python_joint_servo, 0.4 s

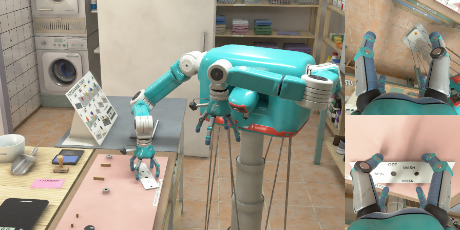R joints 3 50 -24 121 -133 95 35, 303 -350 33, 1 0 -100, -100 -7 -1, 102, tips 0 -58 123, 58 0 123, 0 58 123, -58 0 124. L joints 93 29 -66 92 -83 97 -8, 419 24 329, 0 0 -100, 0 -100 0, 126, tips 0 73 123, 73 0 123, 0 -73 123, -73 0 123. Torso joints 586. Base. Camera 1643 570 902, -81 -47 -35, -51 86 0
right.servo_j([0.056, 0.880, -0.412, 2.105, -2.329, 1.662, 0.611])
right.gripper.move(0.102)
right.move_thumb(0.000, -0.058, 0.123)
right.move_index(0.058, 0.000, 0.123)
right.move_middle(0.000, 0.058, 0.123)
right.move_ring(-0.058, 0.000, 0.124)
left.servo_j([1.629, 0.504, -1.154, 1.598, -1.454, 1.700, -0.136])
left.gripper.move(0.126)
left.move_thumb(0.000, 0.073, 0.123)
left.move_index(0.073, 0.000, 0.123)
left.move_middle(0.000, -0.073, 0.123)
left.move_ring(-0.073, 0.000, 0.123)
torso.move(0.586)
base.move(0.000, 0.000, 0.000)

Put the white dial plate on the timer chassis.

right.servo_j([0.051, 0.872, -0.424, 2.086, -2.346, 1.640, 0.602])
right.move_index(0.058, 0.000, 0.124)
right.move_middle(0.000, 0.058, 0.124)
right.move_ring(-0.058, 0.000, 0.123)
